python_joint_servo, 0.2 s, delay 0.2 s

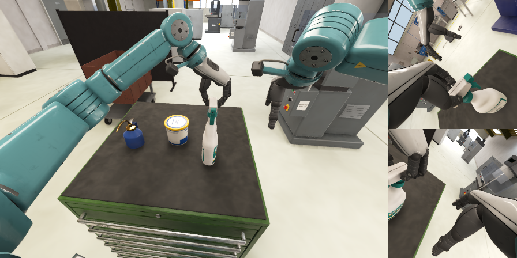R joints 110 22 -91 93 -108 83 -108, 526 -58 289, 0 0 -100, 100 0 0, 96, tips 15 -12 123, 21 106 124, 4 106 125. L joints 86 28 -57 78 89 -82 -33, 546 108 281, 17 4 -98, -23 97 0, 19, tips 16 -28 124, 22 -61 125, 4 -62 126. Torso joints 479. Camera 106 27 528, 74 25 -63, 32 -95 0
right.servo_j([1.918, 0.381, -1.581, 1.616, -1.884, 1.455, -1.886])
right.gripper.move(0.096)
right.move_thumb(0.015, -0.012, 0.123)
right.move_index(0.021, 0.106, 0.124)
right.move_middle(0.004, 0.106, 0.125)
left.servo_j([1.503, 0.492, -0.994, 1.360, 1.555, -1.426, -0.574])
left.gripper.move(0.019)
left.move_thumb(0.016, -0.028, 0.124)
left.move_index(0.022, -0.061, 0.125)
left.move_middle(0.004, -0.062, 0.126)
torso.move(0.479)

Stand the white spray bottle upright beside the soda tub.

right.servo_j([1.917, 0.382, -1.581, 1.619, -1.885, 1.455, -1.884])
left.servo_j([1.483, 0.680, -0.985, 1.649, 1.441, -1.421, -0.195])
left.gripper.move(0.004)
left.move_thumb(0.018, -0.051, 0.116)
left.move_index(0.021, -0.045, 0.119)
left.move_middle(0.004, -0.054, 0.123)
